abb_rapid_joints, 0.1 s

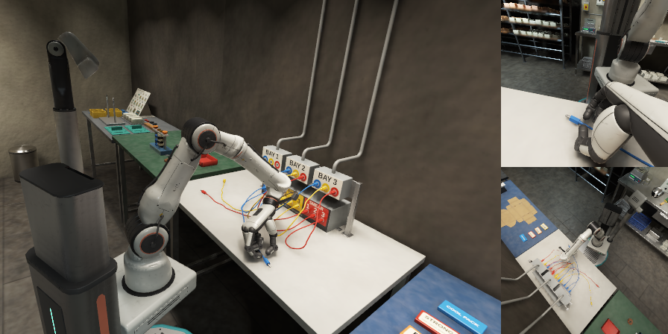R joints 25 23 106 -59 114 161, 345 -287 8, -23 -42 -88, -89 45 2, 4, tips 25 48 154, 26 85 157, 9 62 105, -14 57 94, -30 55 85. Torso joints 372. Base. Camera -457 -654 686, 81 47 -35, 52 -85 9
MoveAbsJ [25.5,23.1,105.6,-58.7,113.7,160.6], vmax, fine, tool0;
g_MoveTo 4.2;
Set_thumb [24.6,48.3,154.5];
Set_index [25.5,85.5,156.7];
Set_middle [8.5,62.1,105.4];
Set_ring [-13.8,56.8,93.7];
Set_little [-30.0,55.3,84.7];
Set_torso [372.1];
Set_base [0.0,0.0,0.0];

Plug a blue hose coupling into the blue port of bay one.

MoveAbsJ [25.7,23.8,106.3,-57.5,111.2,162.0], vmax, fine, tool0;
g_MoveTo 0.0;
Set_thumb [24.6,52.3,154.5];
Set_index [25.5,80.5,156.7];
Set_middle [8.4,62.2,105.6];
Set_ring [-13.9,56.7,93.6];
Set_little [-29.6,55.3,84.7];
Set_base [0.2,-0.1,0.0];
